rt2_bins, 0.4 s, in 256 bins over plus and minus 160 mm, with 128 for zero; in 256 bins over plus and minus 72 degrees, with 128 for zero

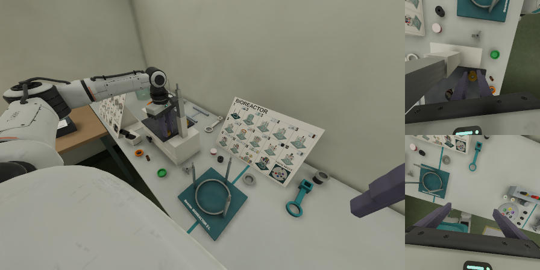R 335 -162 1161, 0 0 -100, 0 -100 0, 128. L 439 476 940, 0 0 -100, -100 -10 0, 26. Base. Head 36 42. Camera 137 49 1369, 60 44 -67, 59 -81 0

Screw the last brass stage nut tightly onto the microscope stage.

0 128 128 128 128 128 128 0 128 128 128 128 128 96 173 128 128 128 128 128
